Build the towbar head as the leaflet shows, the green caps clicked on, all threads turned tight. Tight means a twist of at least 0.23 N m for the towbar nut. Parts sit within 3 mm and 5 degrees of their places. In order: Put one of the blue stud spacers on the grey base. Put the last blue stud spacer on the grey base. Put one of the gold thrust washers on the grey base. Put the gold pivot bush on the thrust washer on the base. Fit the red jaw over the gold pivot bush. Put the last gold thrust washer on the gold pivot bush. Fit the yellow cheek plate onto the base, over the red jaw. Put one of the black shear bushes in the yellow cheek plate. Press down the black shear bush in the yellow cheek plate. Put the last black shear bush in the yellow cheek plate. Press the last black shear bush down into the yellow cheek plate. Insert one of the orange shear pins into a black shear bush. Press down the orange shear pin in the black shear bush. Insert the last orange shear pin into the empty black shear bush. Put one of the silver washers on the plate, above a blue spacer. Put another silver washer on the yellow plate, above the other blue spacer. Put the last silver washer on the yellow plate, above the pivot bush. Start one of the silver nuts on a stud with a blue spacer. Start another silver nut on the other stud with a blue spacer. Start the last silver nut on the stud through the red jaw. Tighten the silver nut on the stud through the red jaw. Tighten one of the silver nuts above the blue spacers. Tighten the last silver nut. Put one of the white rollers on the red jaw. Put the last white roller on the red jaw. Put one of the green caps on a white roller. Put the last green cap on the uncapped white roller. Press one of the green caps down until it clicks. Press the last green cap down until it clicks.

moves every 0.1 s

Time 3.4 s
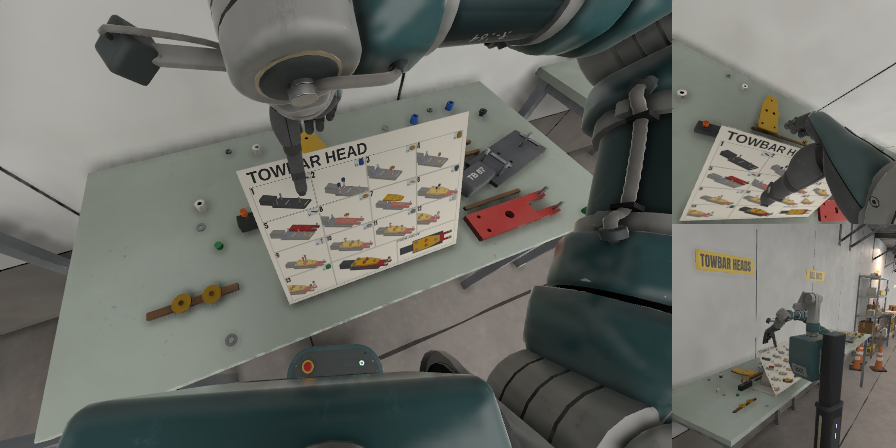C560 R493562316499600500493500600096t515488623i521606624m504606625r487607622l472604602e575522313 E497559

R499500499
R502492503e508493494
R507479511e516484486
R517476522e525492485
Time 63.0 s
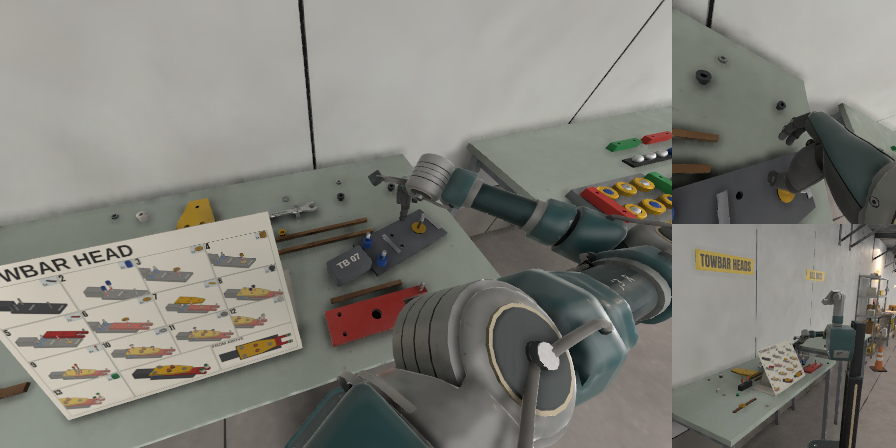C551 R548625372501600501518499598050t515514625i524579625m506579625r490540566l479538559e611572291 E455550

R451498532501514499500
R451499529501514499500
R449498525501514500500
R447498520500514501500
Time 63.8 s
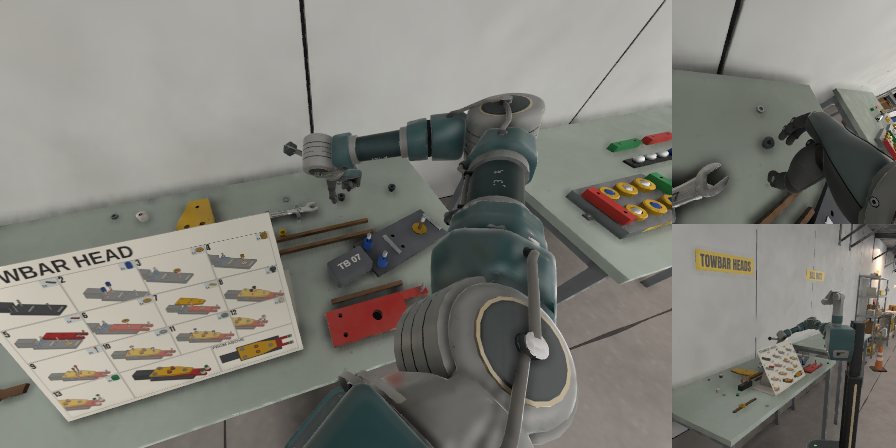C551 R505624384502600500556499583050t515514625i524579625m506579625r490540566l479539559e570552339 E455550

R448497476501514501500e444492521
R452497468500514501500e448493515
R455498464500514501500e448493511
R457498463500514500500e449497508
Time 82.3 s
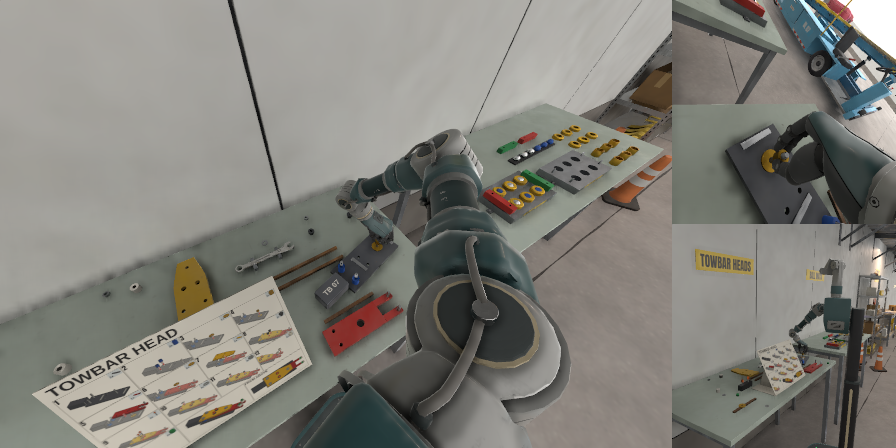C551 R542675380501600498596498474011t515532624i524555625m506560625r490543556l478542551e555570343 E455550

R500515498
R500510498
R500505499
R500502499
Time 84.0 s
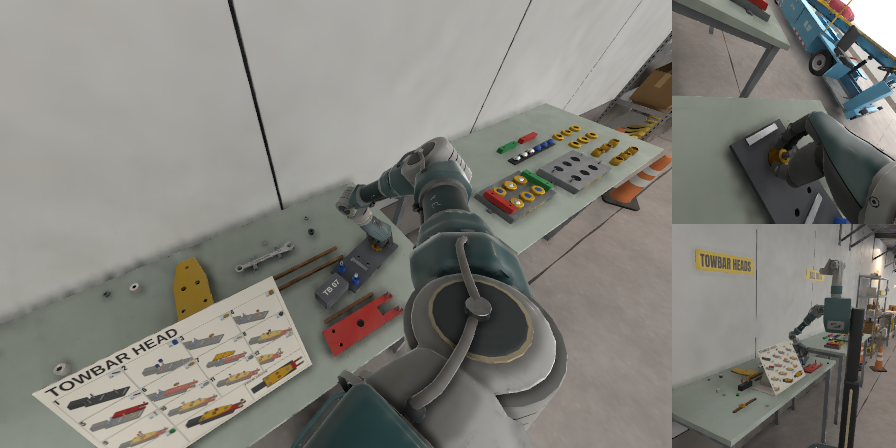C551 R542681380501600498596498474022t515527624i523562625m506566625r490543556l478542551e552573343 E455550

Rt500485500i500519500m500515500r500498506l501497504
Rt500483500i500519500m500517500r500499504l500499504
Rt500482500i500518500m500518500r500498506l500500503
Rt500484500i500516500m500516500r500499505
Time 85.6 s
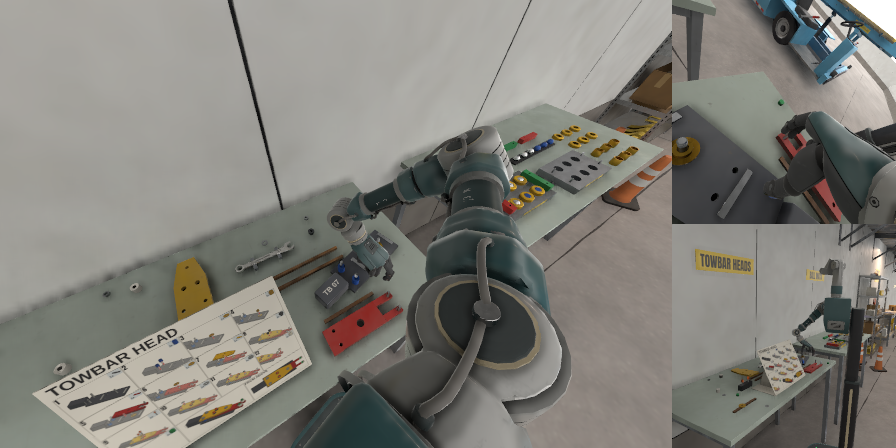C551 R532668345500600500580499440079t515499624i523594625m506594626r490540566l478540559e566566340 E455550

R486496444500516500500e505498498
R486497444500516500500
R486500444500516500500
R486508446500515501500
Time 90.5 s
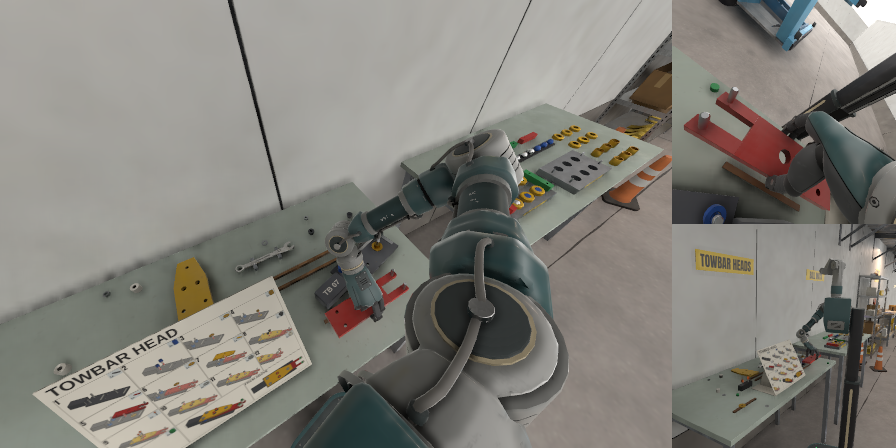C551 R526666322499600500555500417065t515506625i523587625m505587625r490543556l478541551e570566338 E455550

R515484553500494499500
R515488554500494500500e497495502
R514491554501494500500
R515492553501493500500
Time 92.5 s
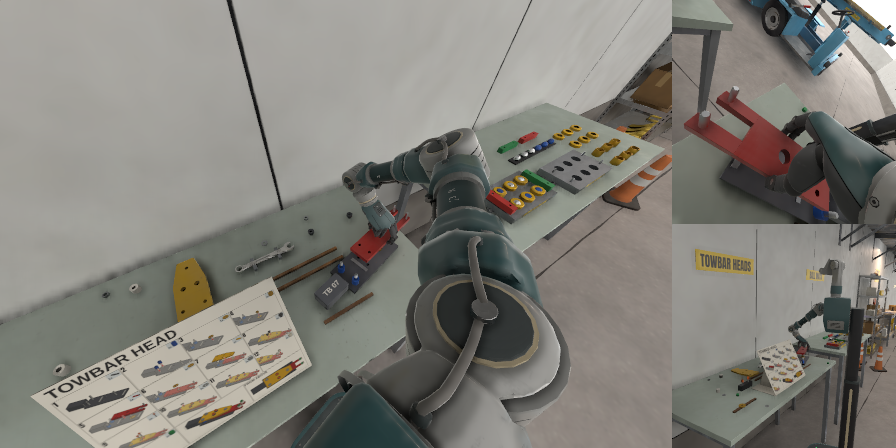C551 R542666379500600500573500432065t516506625i523587625m506586625r490543556l478541551e558568341 E455550

hold
hold
hold
R501495498500499502500
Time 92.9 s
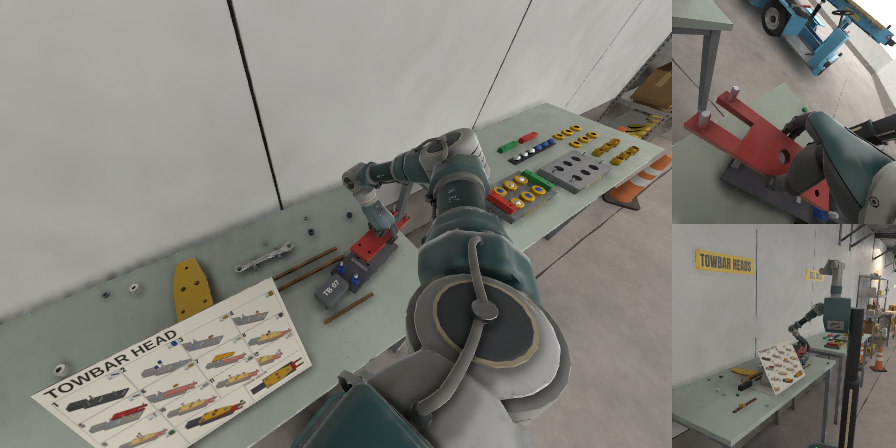C551 R542666379500600500573500432065t516506625i523587625m506586625r490543556l478541551e558568341 E455550

R502496497499499503500
R502496497
hold
R500494498
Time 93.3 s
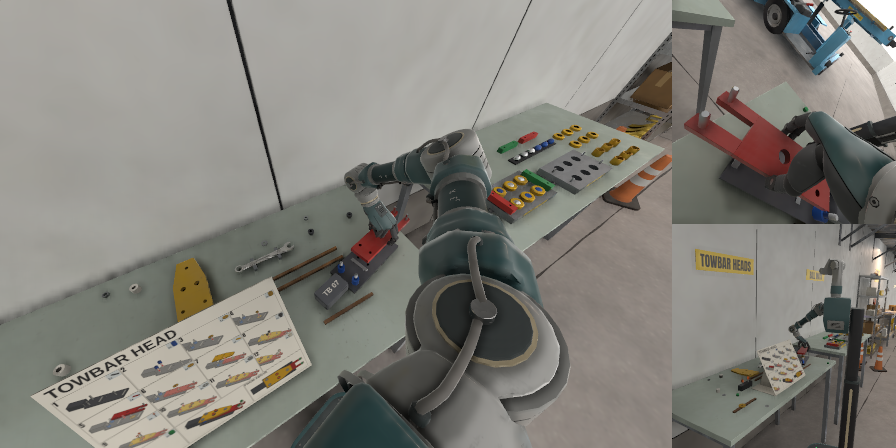C551 R542667379497600499574501433065t516506625i523587625m506586625r490543556l478541551e559568341 E455550

hold
hold
hold
hold
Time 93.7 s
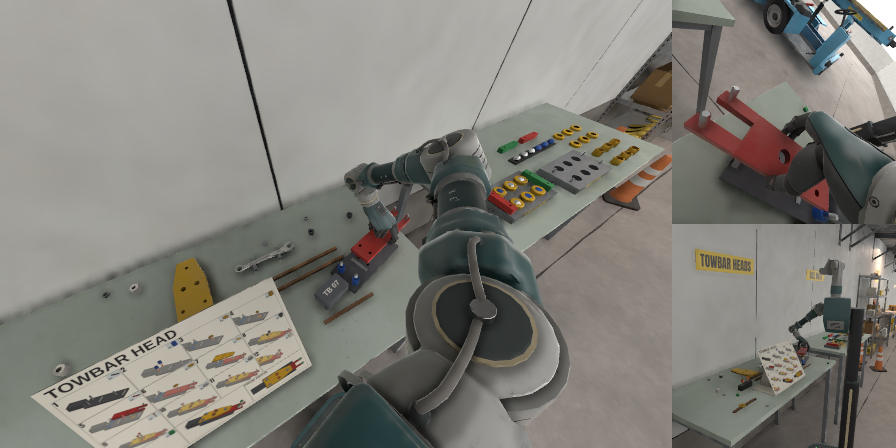C551 R542668379497600499574501433065t516506625i523587625m506586625r490543556l478541551e559569341 E455550

R499494497499499501500
R499496497
R500500498
R500503498
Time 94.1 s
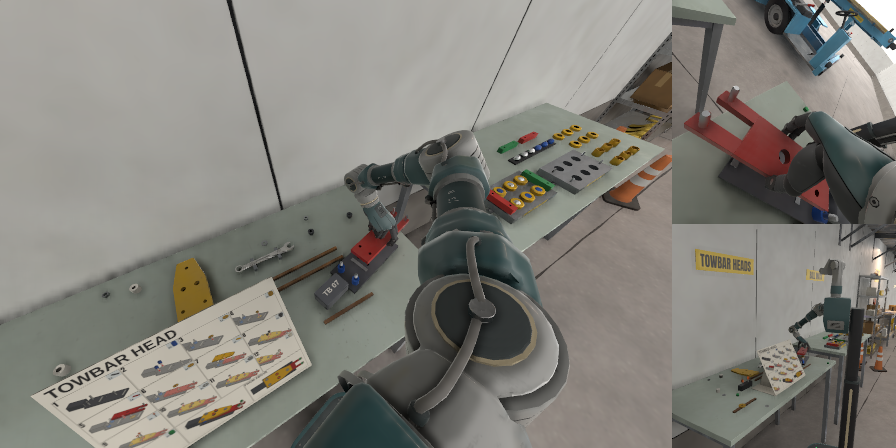C551 R542669379497600498574501433065t516506625i523587625m506586625r490543556l478541551e558569341 E455550

R500506498
R499506498
R500505498
R500502498
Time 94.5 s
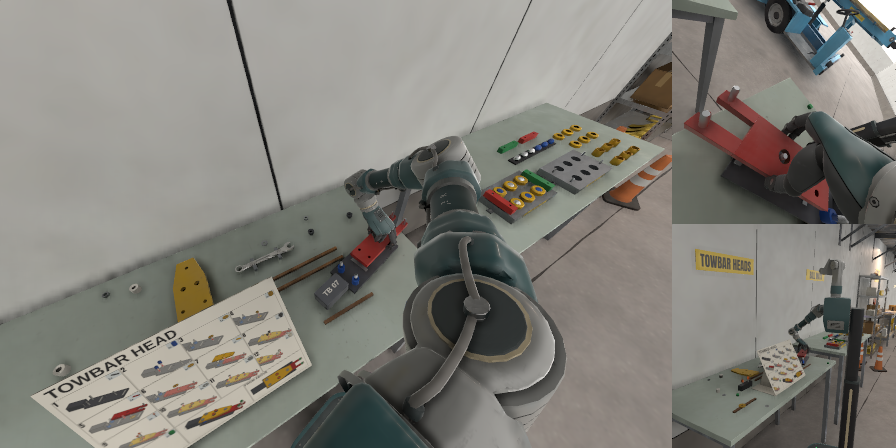C551 R542674379497600498574501433065t516506625i523587625m506586625r490543556l478541551e555572341 E455550

R501500498
hold
R500495498
hold
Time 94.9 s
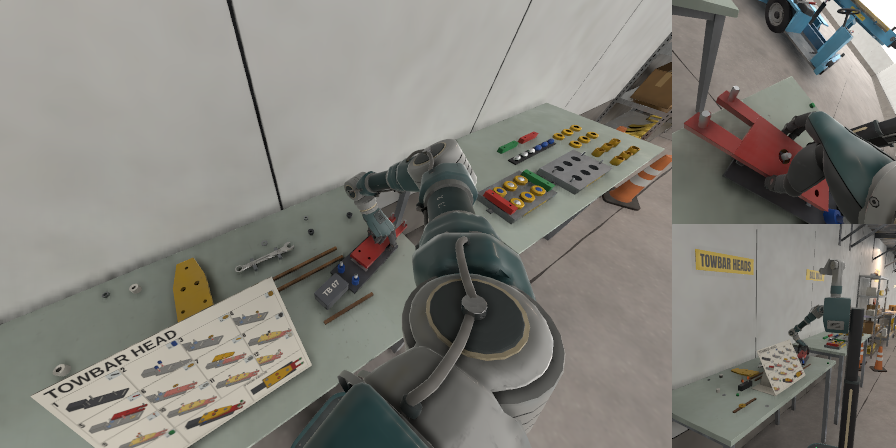C551 R542676379497600498574501433065t516506625i523587625m506586625r490543556l478541551e554574341 E455550

hold
hold
hold
hold
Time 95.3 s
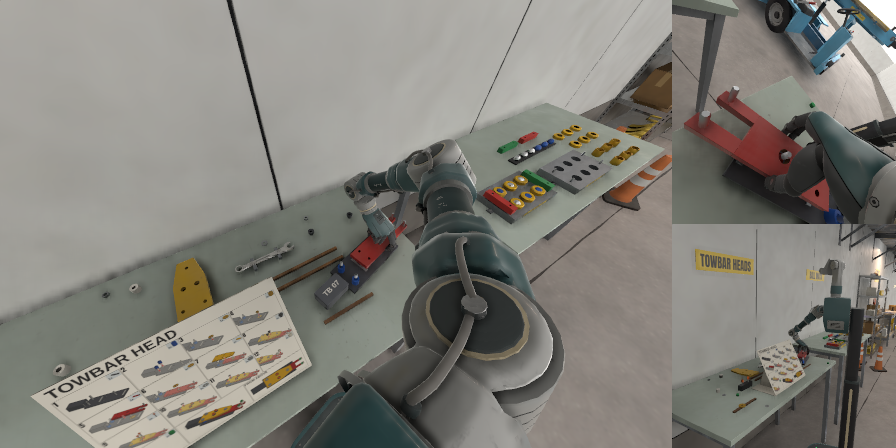C551 R542676379497600498574501433065t516506625i523587625m506586625r490543556l478541551e554574341 E455550

hold
R501492497
hold
hold
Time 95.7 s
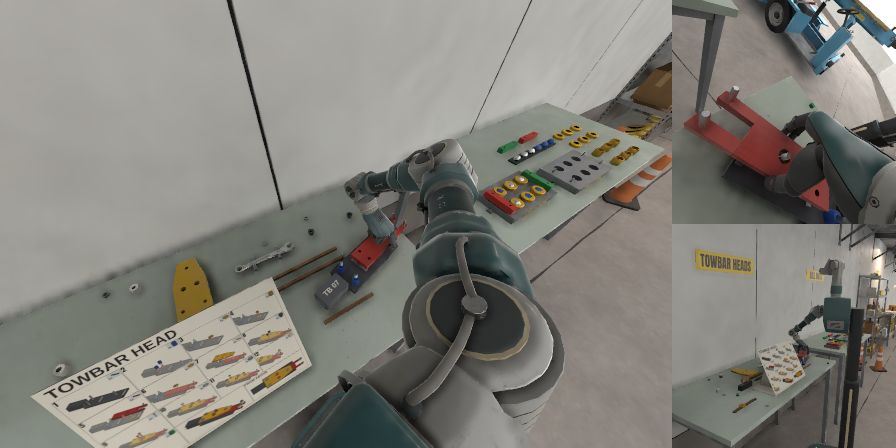C551 R542676379497600498574501433065t516506625i523587625m506586625r490543556l478541551e555573341 E455550

hold
hold
hold
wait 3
R499494499
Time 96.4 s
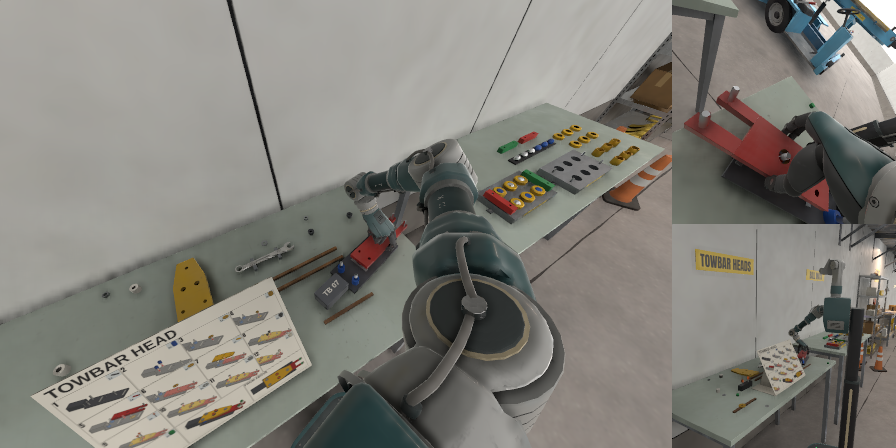C551 R542676379497600498574501433065t516506625i523587625m506586625r490543556l478541551e555573341 E455550

R499495499501500500500e495499502
hold
R500494498
R500495498
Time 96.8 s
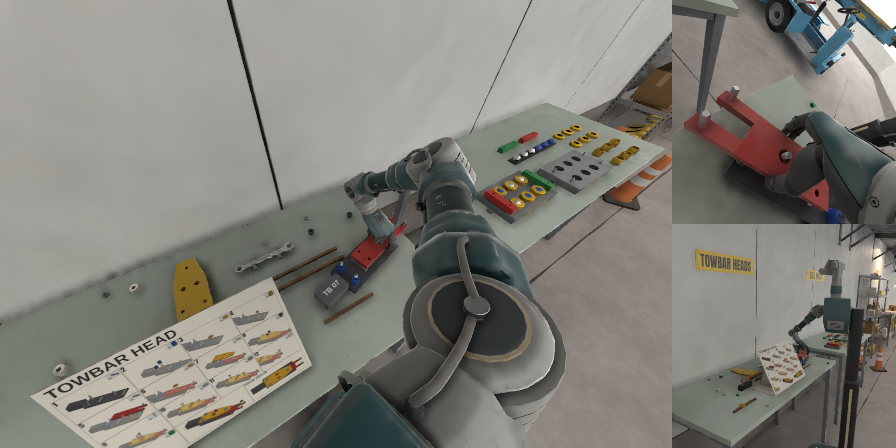C551 R542676379497600498574501433065t516506625i523587625m506586625r490543556l478541551e554573342 E455550

R500496498
R499496498
R499496498
hold
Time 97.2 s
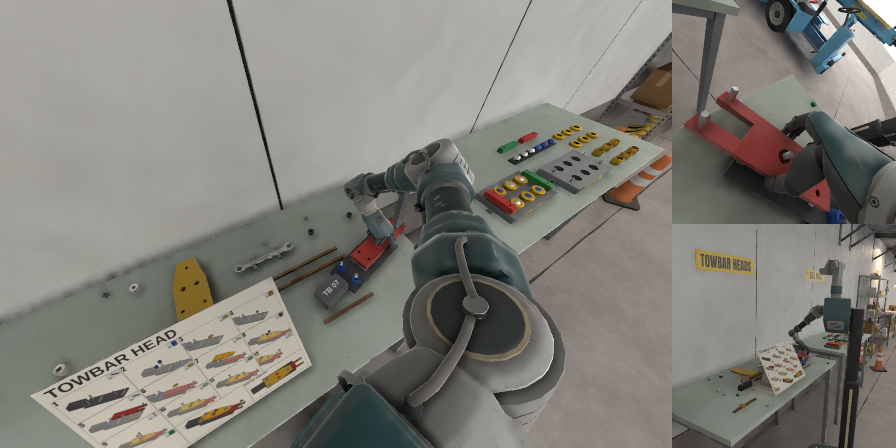C551 R542677379497600498574502433065t516506625i523587625m506586625r490543556l478541551e553574342 E455550

hold
hold
R500496498
R500498498
R500500498
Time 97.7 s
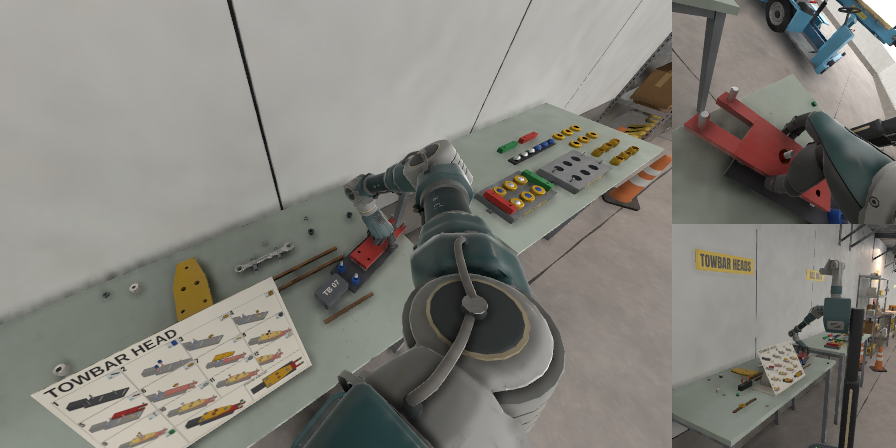C551 R542678379497600499574502433065t516506625i523587625m506586625r490543556l478541551e553574342 E455550

R500501498
R500503498
R500503498
R500503498
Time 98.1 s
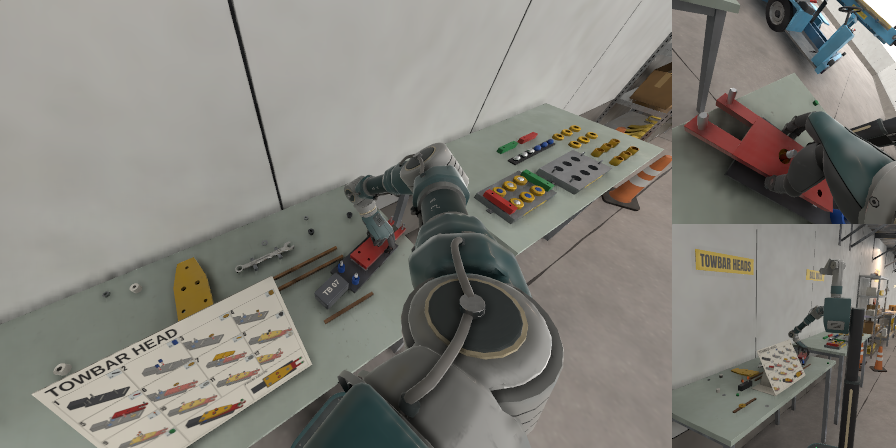C551 R542680380497600498574502433065t516506625i523587625m506586625r490543556l478541551e552576343 E455550

R500502498
hold
R500503498
hold
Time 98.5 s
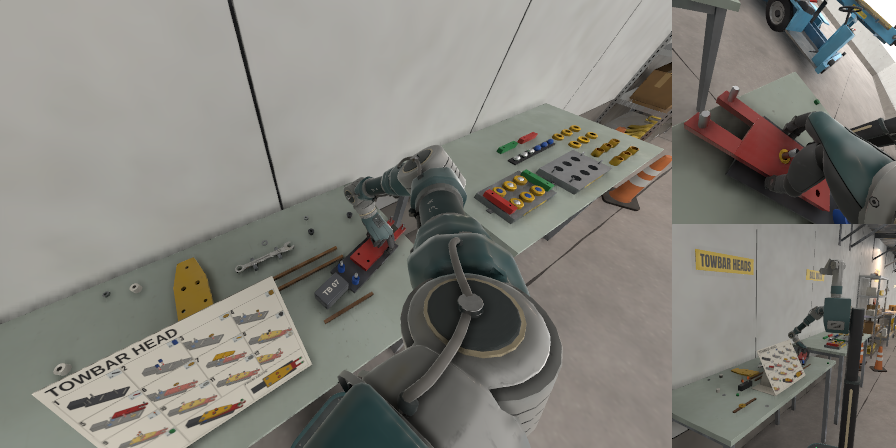C551 R542681380497600498574501433065t516506625i523586625m506586625r490543556l478541551e551577343 E455550

hold
R501501499t502540492i499481498m500481496
Rt500514499i500494500m500493499
Rt500499500i500501500m500501500
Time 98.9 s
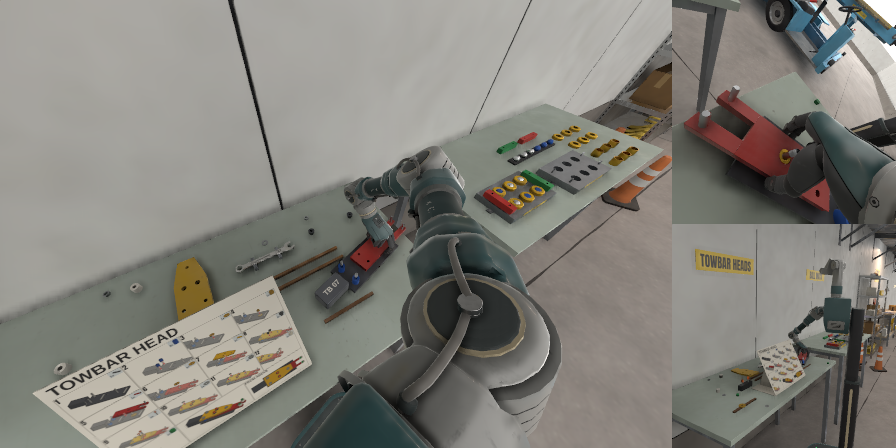C551 R542681380497600498574501433067t516505624i523587625m505587625r490543556l478541551e550577343 E455550

Rt500499500i500501500m500501500
Rt500499500i500502500m500502500
R500500498t501499500i500502500m500502500
Rt501496499i500506500m500505500r500499501l500499501
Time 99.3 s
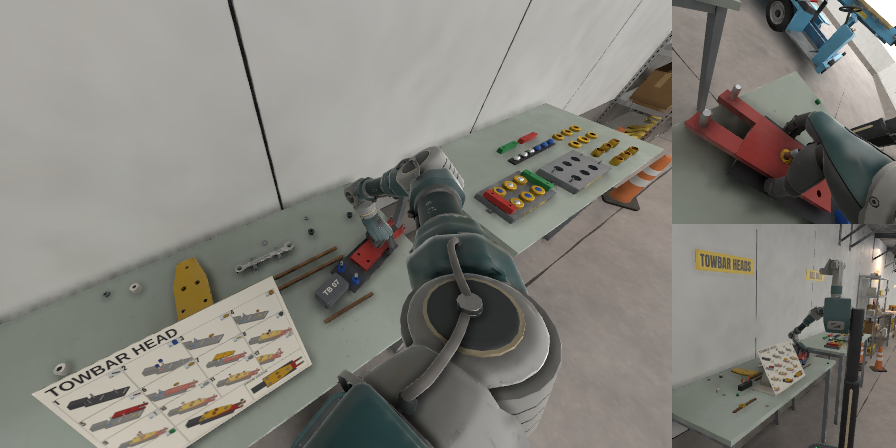C551 R542682380497600498574502433072t516503624i523590625m505589625r490543556l478541551e550578343 E455550

Rt500490499i500510500m500510500r500497503l501498503
Rt499492500i501509500m501509500r500498506l501498505
Rt499497500i501504500m501505500
Ri501499500m501499500r500500503
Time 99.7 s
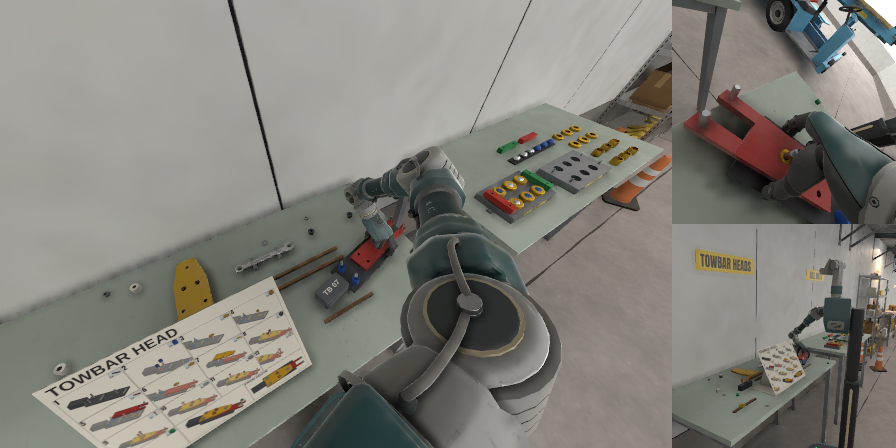C551 R542682380497600498574502433088t515496624i524599625m506598625r490541562l479539556e550578343 E455550

Rt500502500i500497500m500498500r500500502l500500502
R500496498t500501500r500500502
R500485498500498499500r500500502l500500502
R500475499500495499500r500500502l500500502
R500474499500490500500r500500502
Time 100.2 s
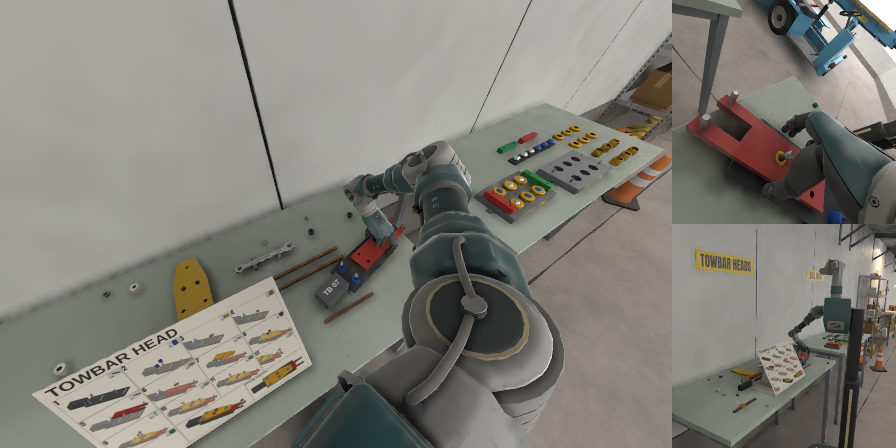C551 R542677380497600498577501436085t515497624i524596625m506597625r490540564l479539558e553574343 E455550

R500479498500484501500r500500502
R499482499500481500500
R499483500500480500500
R499483500500481500500
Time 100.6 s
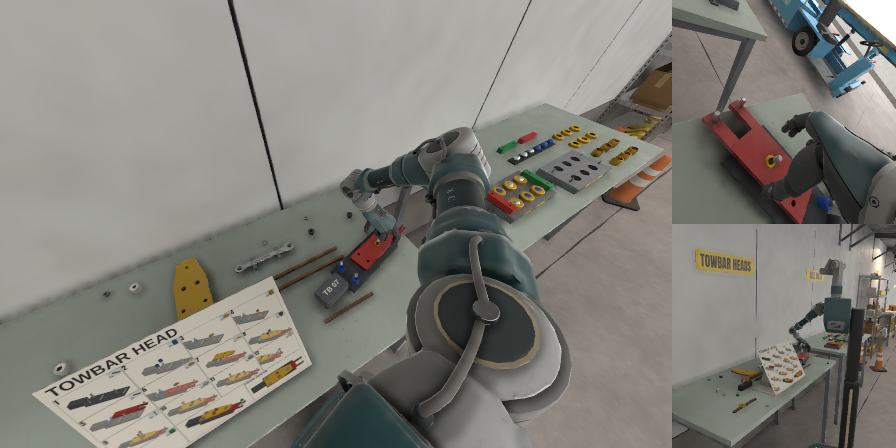C551 R542669380497600498590501457085t515497624i524596625m506597625r490540566l478539559e559567342 E455550

R500483500500481500500
R499483501500480500500
R499483501500480500500
R499484502500481500500
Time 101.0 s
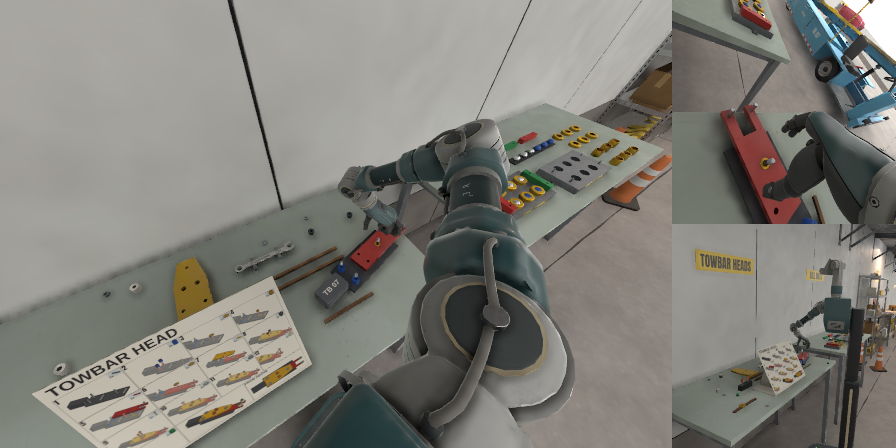C551 R542662381498600497599502485085t515497624i524596625m506597625r490540566l478539559e565563341 E455550

R499484502500481500500
R499484503500481500500
R498484504500481500500e510491496
R498484505500481500500
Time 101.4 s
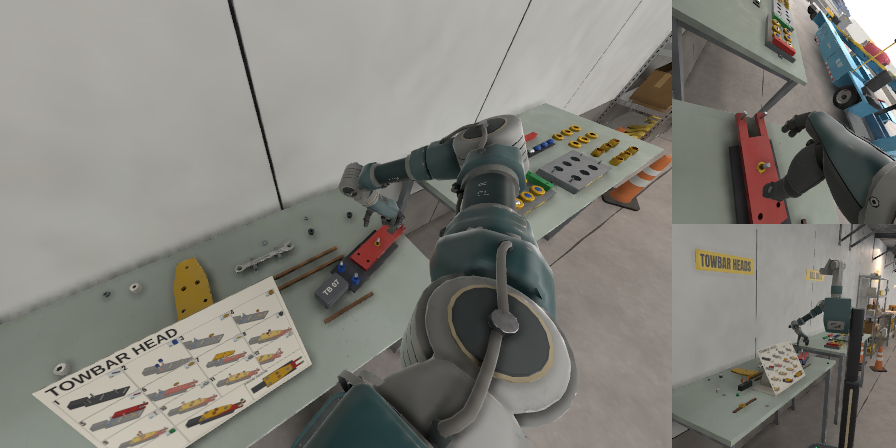C551 R542655383499600497599501513085t515497624i524596625m506597625r490540566l478539559e570560339 E455550

R497485506500480500500
R498486506500480500500
R498486508500481500500
R497487509500481500500
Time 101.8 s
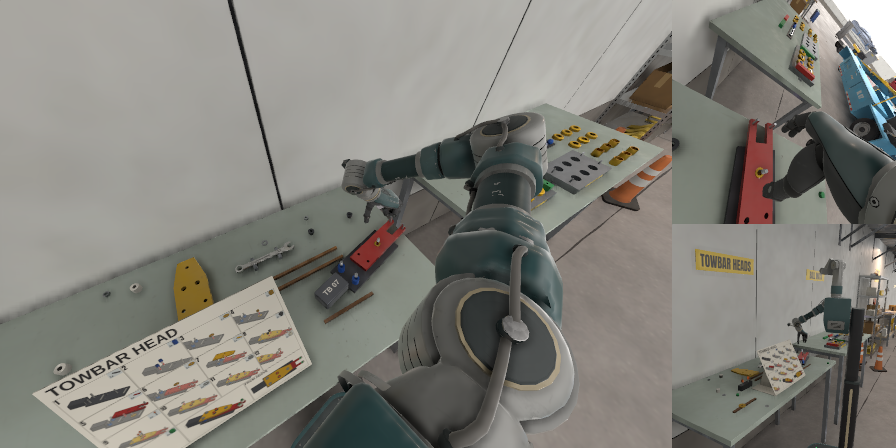C551 R541649387500600496591501541085t515497624i524596625m506597625r490540566l478539559e575558336 E455550

R497488510500481500500
R497488509500480500500
R498487509500480501500
R499486507500481501500
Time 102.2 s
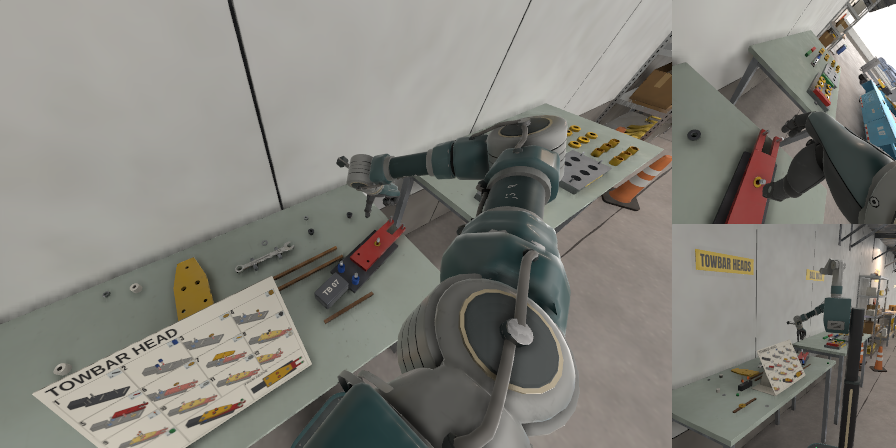C551 R539644391501600496576502565085t515497624i524596625m506597625r490540566l478539559e580557333 E455550

R500485505500481500500
R501484501501481500500
R503484498501481500500
R505485494500481500500
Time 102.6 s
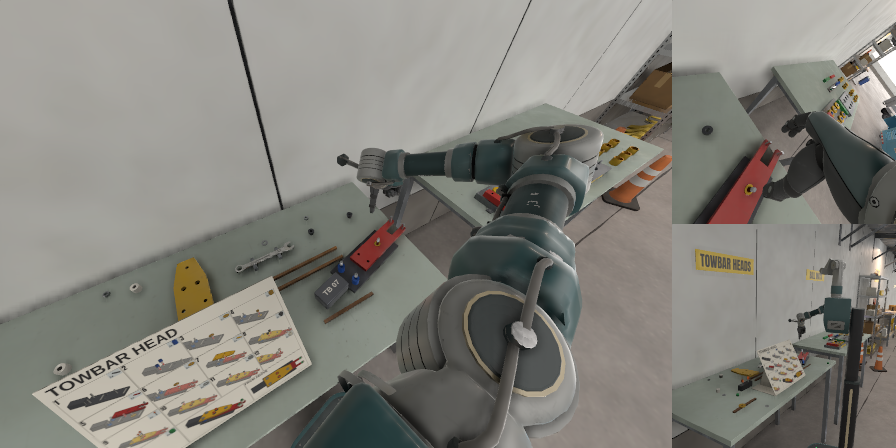C551 R540638393502600497555501584085t515497624i524596625m506597625r490540566l478539559e588558327 E455550

R506486492500480501500
R506487490500480501500
R506488489500481500500e522507474
R506489488500481500500
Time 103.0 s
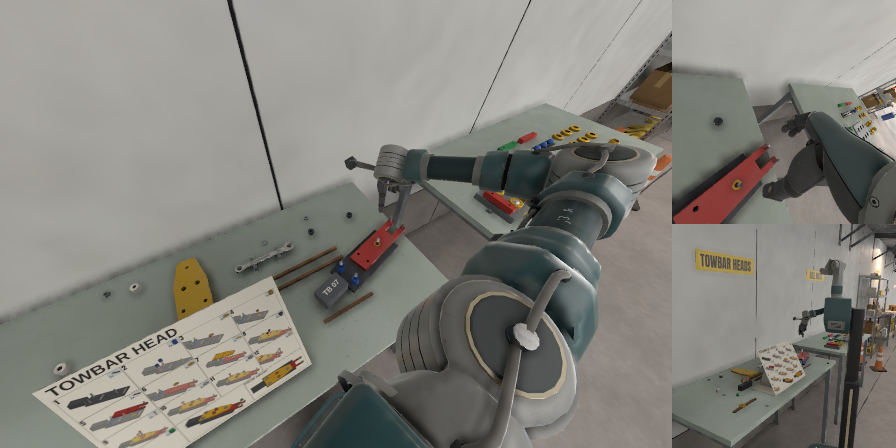C551 R542633390503600498529501596085t515497624i524596625m506597625r490540566l478539559e598559317 E455550

R506490487499480500500
R507490487499480500500
R508492487500481500500
R507497487500481501500e514505475
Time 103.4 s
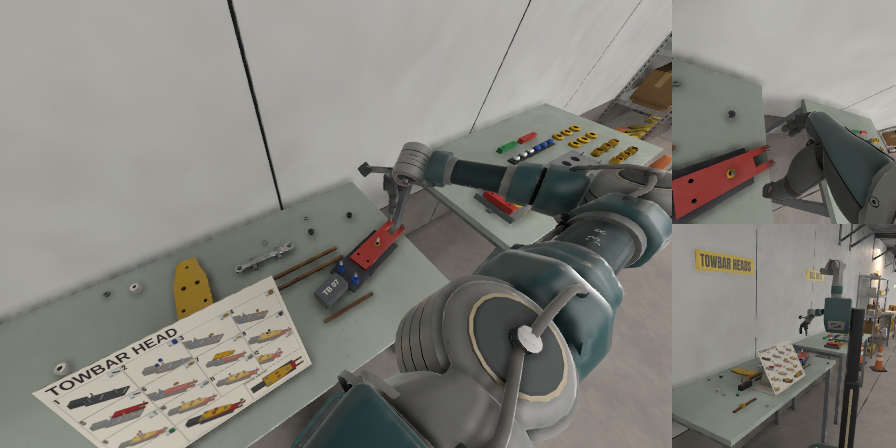C551 R545629385503600499500501600085t515497624i524596625m506597625r490540566l478539559e605561306 E455550

R506502489500482501500
R503503493500488500500
hold
hold
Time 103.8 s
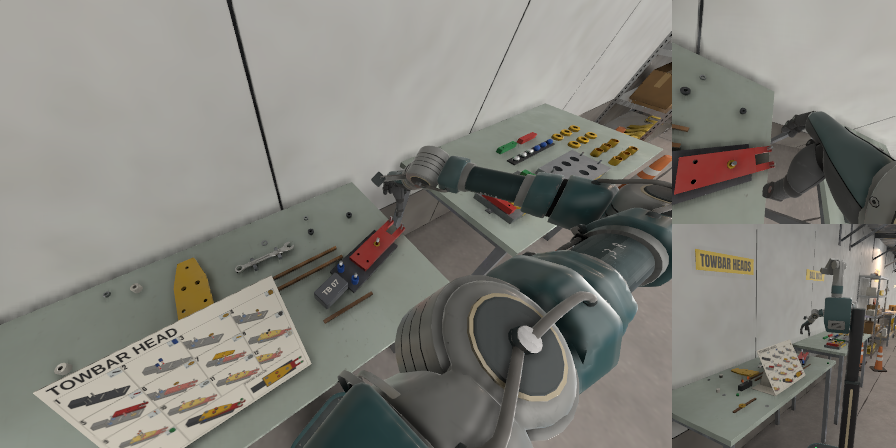C551 R547630383503600500482501598085t515497624i524596625m506597625r490540566l478539559e608562301 E455550

hold
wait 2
R499500499
R499501499
hold
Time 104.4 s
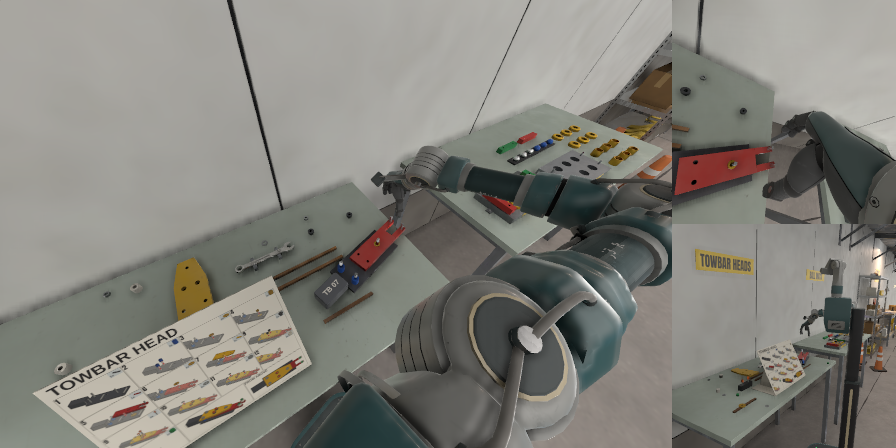C551 R547630383503600499483501599085t515497624i524596625m506597625r490540566l478539559e608562301 E455550

hold
hold
B500502504
B500508514
B499517529
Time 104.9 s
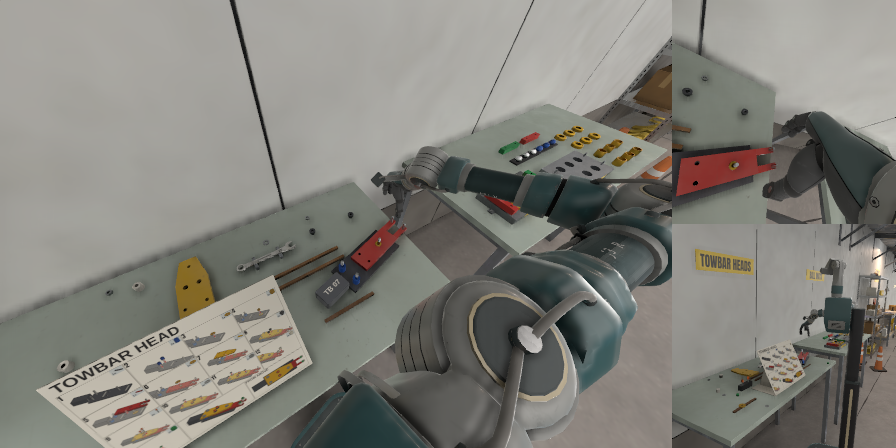C551 R547631382503600499483501599085t515497624i524596625m506597625r490540566l478539559e607562300 E455550

B499527545
B498535558
B497541567
B497544572
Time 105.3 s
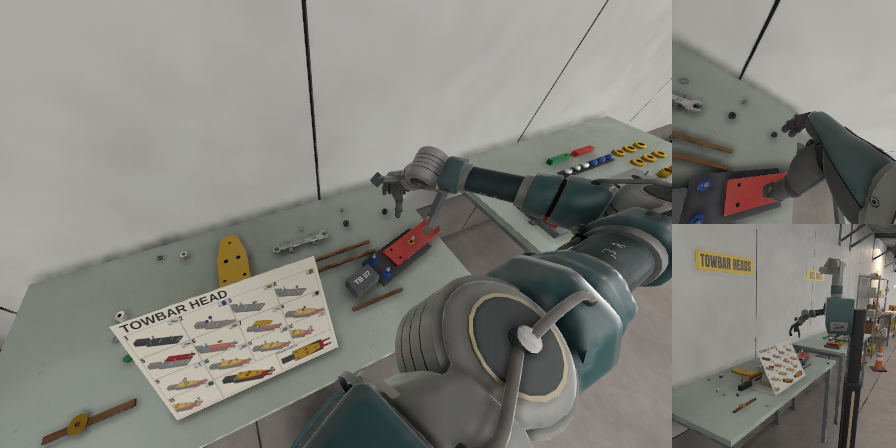C551 R546630382503600499483501598085t515497624i524596625m506597625r490540566l478539559e608562300 E455550

B497545574
B497543573
B496540568
B497536560
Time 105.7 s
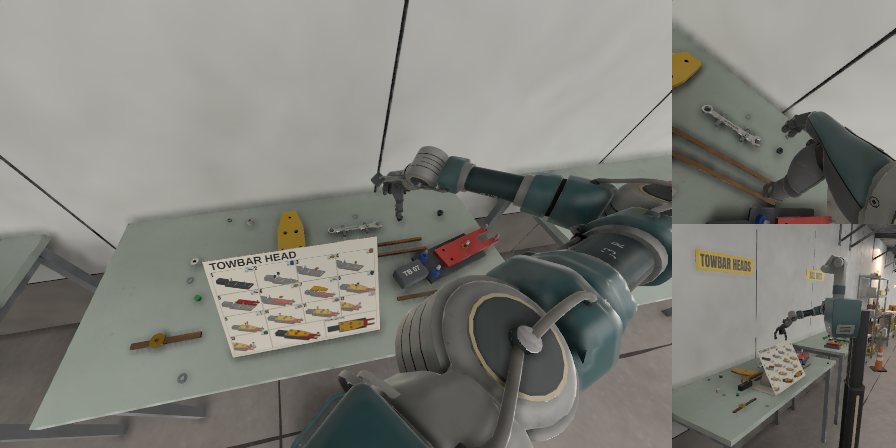C551 R547630383503600499483501598085t515497624i524596625m506597625r490540566l478539559e608562301 E455550

B498529548
B499521535
B500511520
hold
